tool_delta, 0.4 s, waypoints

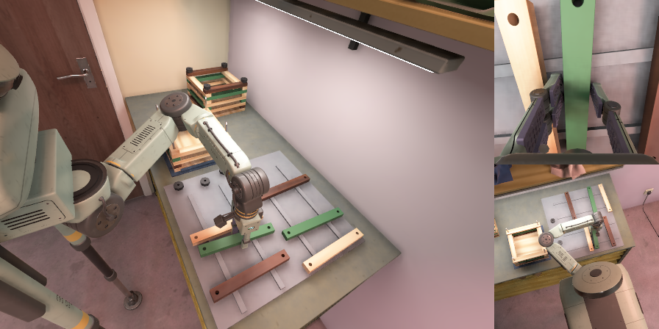R 46 643 348, 0 100 0, 38 0 -92, 38. Base. Camera 674, 7 69 72, 100 -10 0

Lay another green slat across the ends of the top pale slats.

R500500501500500500482 B500500500
